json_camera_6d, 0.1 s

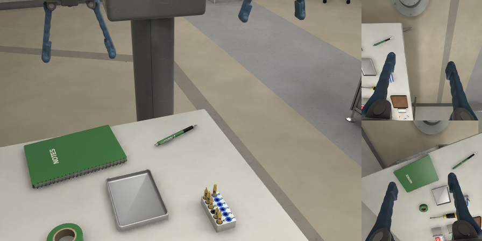R -221 -146 784, -1 83 55, 98 -9 16, 124. L 212 -245 834, -2 83 56, 98 -9 16, 124. Camera 552, 2 -83 -56
{"right": {"position": [-0.221, -0.146, 0.784], "rotation": [-0.181, -0.546, 0.818, 0.983, -0.088, 0.158], "gripper": 0.124}, "left": {"position": [0.212, -0.245, 0.834], "rotation": [-0.178, -0.554, 0.813, 0.984, -0.086, 0.157], "gripper": 0.124}}

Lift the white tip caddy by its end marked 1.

{"right": {"position": [-0.175, -0.103, 0.764], "rotation": [-0.207, -0.490, 0.847, 0.978, -0.108, 0.177], "gripper": 0.102}, "left": {"position": [0.212, -0.245, 0.834], "rotation": [-0.178, -0.555, 0.813, 0.984, -0.085, 0.157], "gripper": 0.124}}
